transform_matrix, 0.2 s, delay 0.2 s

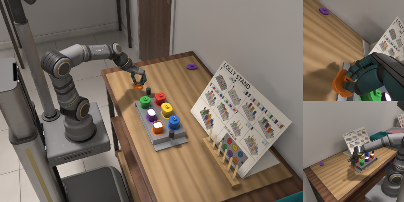R 383 96 118, 1 1 -100, 92 -40 0, 9, tips 13 26 105, 21 47 106, 6 49 105. Base. Camera 49 -1014 1046, 25 70 -67, 94 -34 0
matrix: 0.396 0.918 0.008 0.383 0.918 -0.396 0.008 0.096 0.010 0.004 -1.000 0.118; gripper: 0.009; thumb: 0.013 0.026 0.105; index: 0.021 0.047 0.106; middle: 0.006 0.049 0.105
base: 0.000 0.000 0.000

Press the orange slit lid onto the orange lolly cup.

matrix: 0.266 0.964 0.005 0.346 0.964 -0.266 -0.001 -0.007 0.001 0.005 -1.000 0.162; gripper: 0.000; thumb: 0.015 0.044 0.099; index: 0.018 0.038 0.102; middle: 0.005 0.041 0.101
